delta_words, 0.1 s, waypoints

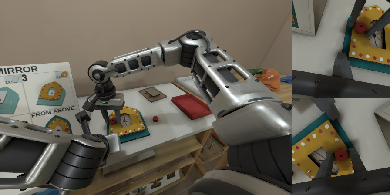R -143 301 304, 0 100 0, -100 0 3, 38. L -148 320 214, -21 74 64, 95 0 32, 0. Base. Head -37 32. Camera 343, 0 53 85, 100 0 0

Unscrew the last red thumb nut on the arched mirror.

R down 1 cw 32 L left 1 down 3 near 1 tipnear 1 B501500500 E504499
